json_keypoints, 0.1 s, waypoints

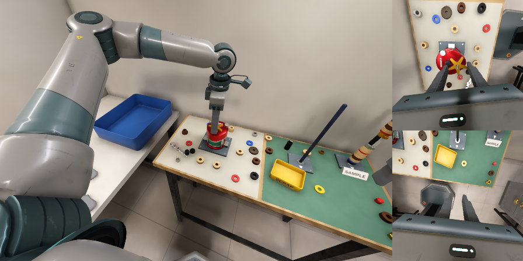R 435 -246 1047, 0 0 -100, 8 -100 0, 29. L 583 173 921, 0 0 -100, -97 -25 0, 59. Base. Camera 130 36 1319, 66 33 -68, 44 -90 0
{"right": {"points": [435.1, -246.3, 1167.3, 433.3, -221.9, 1047.3, 437.0, -270.5, 1047.2]}, "left": {"points": [583.0, 173.0, 1040.8, 544.7, 163.6, 920.8, 621.5, 183.1, 920.9]}, "base": [0.0, 0.0, 0.000]}

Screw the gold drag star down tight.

{"right": {"points": [434.8, -246.0, 1167.4, 433.2, -222.2, 1047.4, 436.9, -270.8, 1047.5]}, "left": {"points": [586.7, 172.9, 1041.0, 554.5, 185.8, 921.0, 619.1, 160.4, 921.0]}, "base": [-0.3, -0.6, 0.000]}
